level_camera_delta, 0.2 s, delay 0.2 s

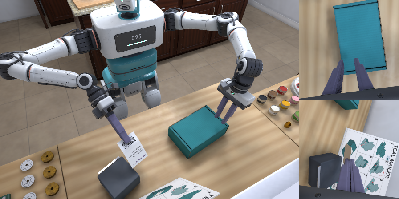R -93 650 372, 55 57 -62, 38 -82 -42, 0. L 297 691 498, -15 98 -10, -55 0 84, 27. Base. Camera 826, -1 75 66, 100 1 0

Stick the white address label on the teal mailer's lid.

R589500542500505499499 L500500500 B500500500
